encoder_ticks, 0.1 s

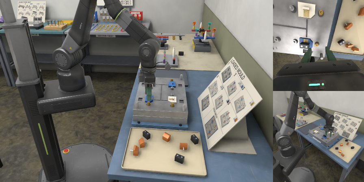R joints 36 38 91 0 52 -25, 404 -330 146, -1 1 -100, -19 -98 -1, 47. Torso joints 504. Base. Camera 104 -1207 687, 23 84 -49, 96 -28 -2
2457,2478,3084,2049,2635,1761,47,504,0,0,2048

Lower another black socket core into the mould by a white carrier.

2507,2498,3051,2048,2649,1616,47,504,0,0,2048
